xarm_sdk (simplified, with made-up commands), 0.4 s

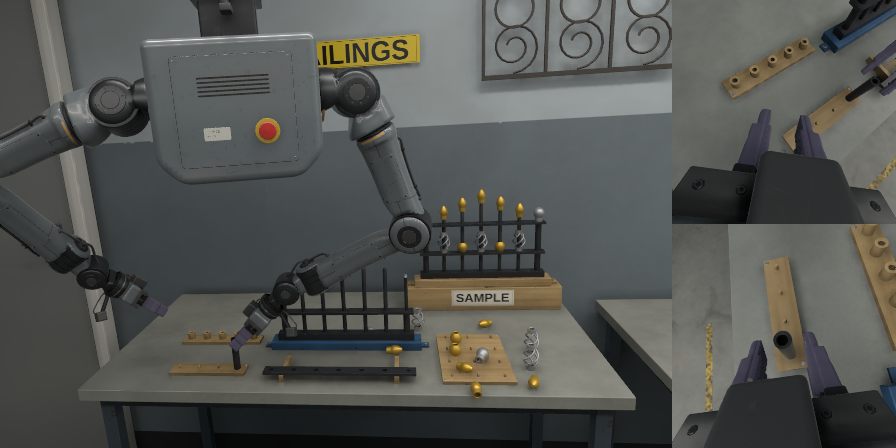R 199 76 854, 17 69 -71, 97 -25 0, 43. L 277 289 938, 37 -61 -70, -86 -52 0, 29. Base. Camera -1088 -66 1468, 97 -11 -24, -12 -99 -6
right.set_servo_cartesian([198.5, 76.3, 853.7, -179.8, -45.1, 75.5])
right.set_gripper_position(388)
left.set_servo_cartesian([277.2, 289.4, 937.8, 179.9, -45.6, -58.9])
left.set_gripper_position(264)
base.move(0.0, 0.0, 0.0)

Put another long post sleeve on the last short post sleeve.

right.set_servo_cartesian([200.1, 81.9, 836.5, -179.8, -45.0, 75.4])
left.set_servo_cartesian([277.1, 289.4, 937.8, 179.8, -45.7, -58.9])
base.move(-0.1, 0.0, 0.0)
